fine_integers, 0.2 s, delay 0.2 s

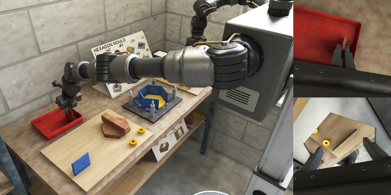R 531 -384 177, 0 0 -100, -45 -89 0, 100. L 769 371 62, 42 0 -91, 0 -100 0, 6. Camera -144 808 786, 55 -62 -57, -74 -67 1
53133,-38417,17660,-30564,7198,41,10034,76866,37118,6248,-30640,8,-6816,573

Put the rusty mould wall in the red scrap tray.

52972,-38329,18366,-30570,7198,2,10962,76759,37225,6356,-30643,-6,-6830,3173
